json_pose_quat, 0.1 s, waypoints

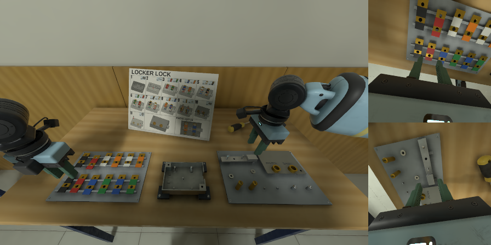R 490 -251 98, 0 0 -100, 100 4 0, 40. L 393 361 85, -1 0 -100, 0 -100 0, 34. Base. Head 0 40. Camera 208 0 444, 77 0 -64, 0 -100 0
{"right": {"position": [0.490, -0.251, 0.098], "rotation": [0.001, -0.692, -0.722, -0.001], "gripper": 0.040}, "left": {"position": [0.393, 0.361, 0.085], "rotation": [0.001, -1.000, 0.000, 0.004], "gripper": 0.034}, "base": [0.000, 0.000, 0.000], "head": [0.001, 0.699]}

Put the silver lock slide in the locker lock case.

{"right": {"position": [0.490, -0.251, 0.077], "rotation": [-0.003, -0.692, -0.722, 0.000]}, "left": {"position": [0.394, 0.361, 0.064], "rotation": [-0.007, -1.000, 0.000, 0.004]}, "head": [0.009, 0.706]}
